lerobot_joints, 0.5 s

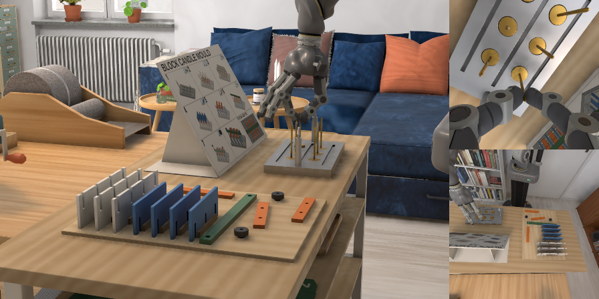R joints 36 31 6 101 -11 54 -86, 556 -258 888, 8 8 -99, 77 63 11, 0, tips 0 -12 175, 30 94 176, 0 10 178, -30 96 176. Torso joints 696. Camera -26 1428 1264, 41 -87 -26, -90 -43 -1
{"j1.pos": 35.5, "j2.pos": 30.6, "j3.pos": 6.5, "j4.pos": 101.2, "j5.pos": -10.7, "j6.pos": 54.4, "j7.pos": -86.2, "grip.pos": 0, "thumb_x.pos": 0.0, "thumb_y.pos": -12.2, "thumb_z.pos": 175.5, "index_x.pos": 30.3, "index_y.pos": 94.3, "index_z.pos": 176.2, "middle_x.pos": 0.0, "middle_y.pos": 9.7, "middle_z.pos": 177.9, "ring_x.pos": -30.3, "ring_y.pos": 96.1, "ring_z.pos": 176.0, "t1.pos": 696.0}

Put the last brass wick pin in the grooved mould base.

{"j1.pos": 35.5, "j2.pos": 31.1, "j3.pos": 6.5, "j4.pos": 101.5, "j5.pos": -10.4, "j6.pos": 53.5, "j7.pos": -85.9, "grip.pos": 0, "thumb_x.pos": 0.0, "thumb_y.pos": -1.5, "thumb_z.pos": 170.7, "index_x.pos": 30.3, "index_y.pos": 94.2, "index_z.pos": 176.2, "middle_x.pos": 0.0, "middle_y.pos": -7.2, "middle_z.pos": 170.2, "ring_x.pos": -30.3, "ring_y.pos": 96.5, "ring_z.pos": 175.9, "t1.pos": 696.0}
